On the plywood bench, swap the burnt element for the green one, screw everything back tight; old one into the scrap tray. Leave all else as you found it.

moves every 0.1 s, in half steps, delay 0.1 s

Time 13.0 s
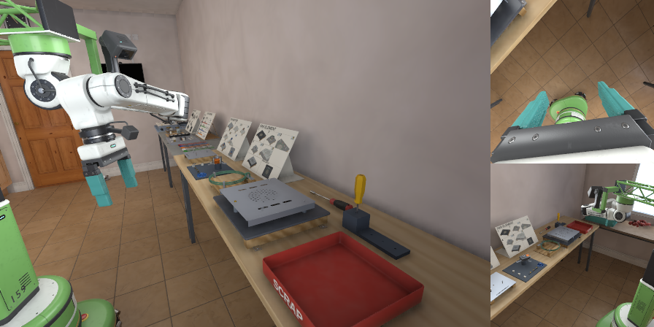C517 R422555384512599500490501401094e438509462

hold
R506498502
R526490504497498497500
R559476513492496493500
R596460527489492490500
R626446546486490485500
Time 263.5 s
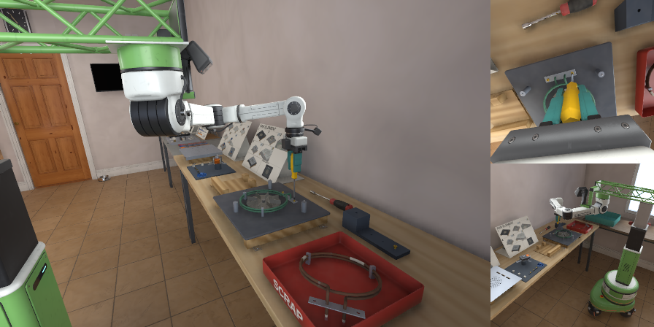C517 R543574469500600500543500410026e465523497

R498498499502382501500
R500498500502382501500
R500500500500382500500
R498500499500382500500e501516496
R500500500500380500500
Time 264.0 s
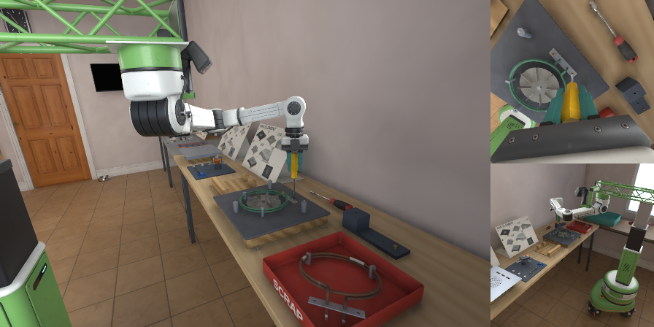C517 R542574469500600500600500497026e465528496

R501500498500380500500e501516496
R501500498500382500500
R499498497500382500500
R499500497500382500500e502522494
R500500500500382500500
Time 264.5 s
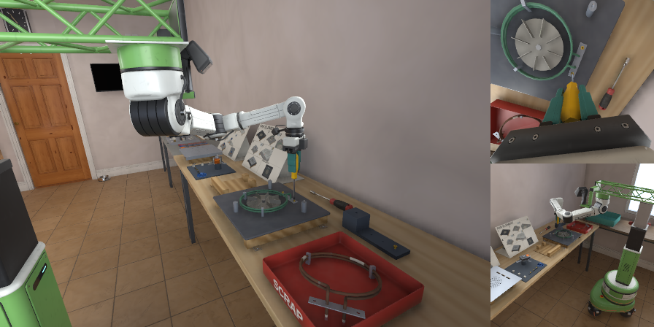C517 R542575469500600500538500592026e466534495

R500500500500380500500
R501500498500380500500e502522492
R501500498500384500500e503506497
R500498500500386500500e499488504
R500498500500384500500e499488504
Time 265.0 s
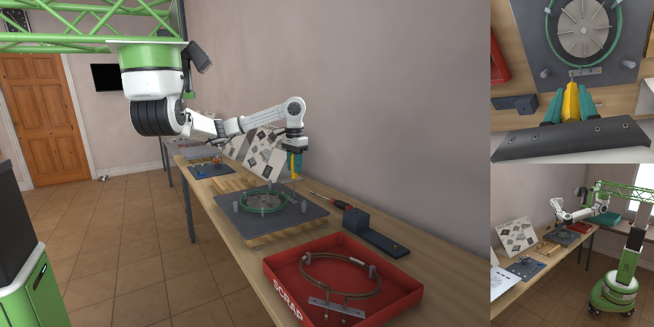C517 R542575469500600500445500583026e467538493

R500498500500382500500e500500500
R500500500500384500500e499494502
R500500500500386500500e499496502
R500498500501386498500e501506498
R500500500501388498500e499494502
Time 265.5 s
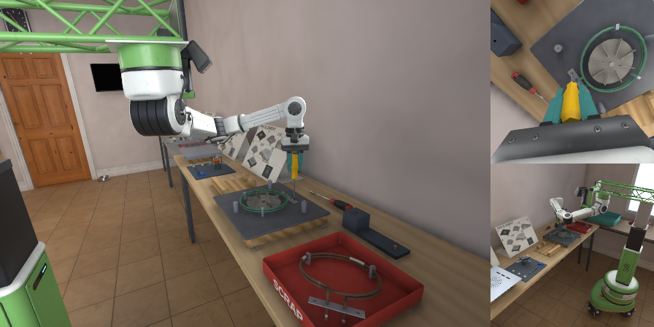C517 R542575469500600500400500492026e467536494

R500504500500424500500e496486505
R500508500498476499500e496484505
R501508498498534499500e494456513
R500506500500582500500e495440515
R500504500500606500500
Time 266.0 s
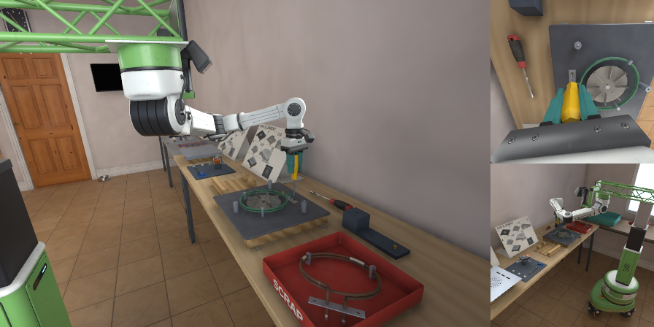C517 R543576469500600500413500450026e466531495

R500502500500610500500e501476504
R498502499500612500500
R498502499500612500500
R498502499500612500500e499486502
R501502498500612500500
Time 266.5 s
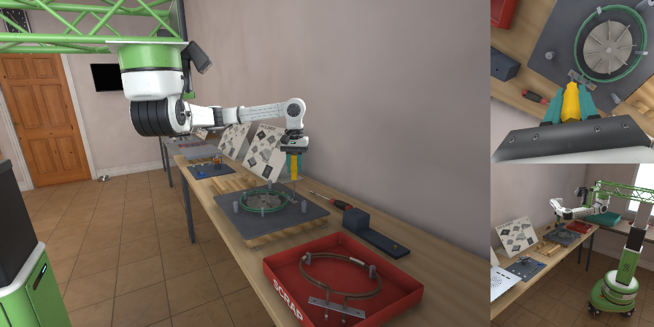C517 R542576469500600500411500546026e465524497

R500502500500612500500
R500502500500612500500e499488502
R498502499500612500500
R498502499500612500500
R500502500500612500500
